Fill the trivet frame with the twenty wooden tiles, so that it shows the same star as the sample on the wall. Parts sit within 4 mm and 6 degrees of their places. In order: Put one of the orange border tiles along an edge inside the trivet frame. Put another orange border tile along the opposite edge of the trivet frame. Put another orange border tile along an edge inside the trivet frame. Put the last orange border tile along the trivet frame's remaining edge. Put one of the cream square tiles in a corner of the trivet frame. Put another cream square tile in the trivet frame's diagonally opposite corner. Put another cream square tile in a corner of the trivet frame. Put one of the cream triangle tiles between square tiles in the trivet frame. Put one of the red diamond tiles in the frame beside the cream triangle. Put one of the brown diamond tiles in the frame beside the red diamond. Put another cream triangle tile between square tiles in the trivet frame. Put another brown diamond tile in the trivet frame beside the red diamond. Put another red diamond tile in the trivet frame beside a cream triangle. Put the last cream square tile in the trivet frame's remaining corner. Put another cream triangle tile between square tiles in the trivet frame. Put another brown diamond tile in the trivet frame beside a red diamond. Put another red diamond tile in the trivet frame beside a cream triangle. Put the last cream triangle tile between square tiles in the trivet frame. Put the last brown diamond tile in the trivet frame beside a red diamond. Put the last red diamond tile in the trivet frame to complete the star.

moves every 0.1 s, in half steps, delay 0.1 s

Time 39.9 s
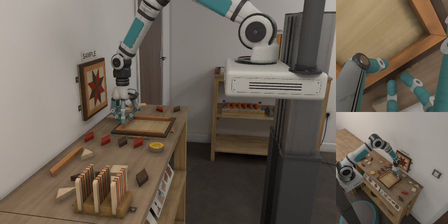C517 R450604566501600498402501521030t500477646i611464631m514519647r486519646l391465633e509462541

R502484502i502500499
Rl497499497
Rl496498496
hold
R499496490t500496501m502503500r498503501l497499497
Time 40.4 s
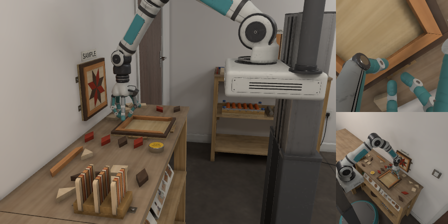C517 R450601566501600498402501521031t500477646i613464629m514519647r486519646l388464630e510460541

R492494472t500492501m504506500r495506501l499500499
R481490451t500489500m506509500r494508500
R473488430t500491500m506508500r494508500
R468488416l498499498
R466490408500498500500r498503500
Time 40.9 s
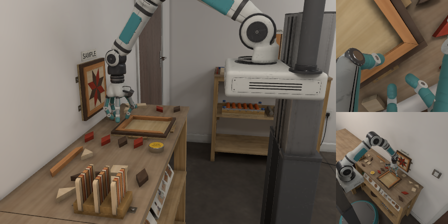C517 R445599554501600498402501521051t500466647i613464629m520527647r480527647l389464631e508459535

R464492404
R463494402500498502500l499500499
R463496404
R462498404
R463500404500500500500
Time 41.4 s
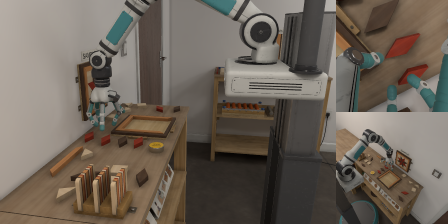C517 R435598528501600499402501520055t500465647i613464629m521529647r479529647l387463629e504460521

R463502404
R463504404500498502500
R463508404
R464510406
R464512406
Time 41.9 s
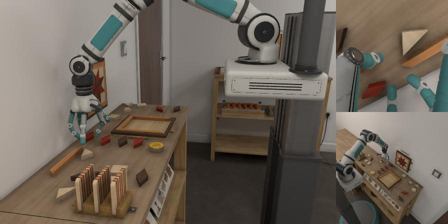C517 R424600501501600500402501519055t500465647i613464629m521529647r479529647l387463629e500467507

R466514412
R471514420
R476512435500498502500
R483508453
R490504471
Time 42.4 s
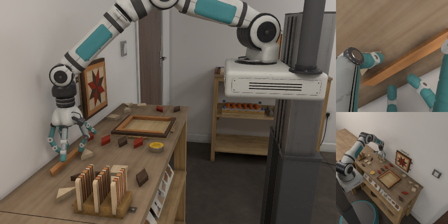C517 R415604478500600501402500518055t500465647i613464629m521529647r479529647l387463629e496480494

hold
hold
hold
hold
hold
hold
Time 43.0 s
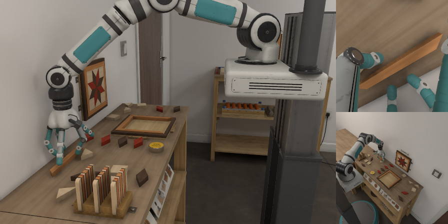C517 R414604477500600500402500518055t500465647i613464629m521529647r479529647l387463629e495481493

R502496504
hold
R502498502
hold
R502500500
R502512502
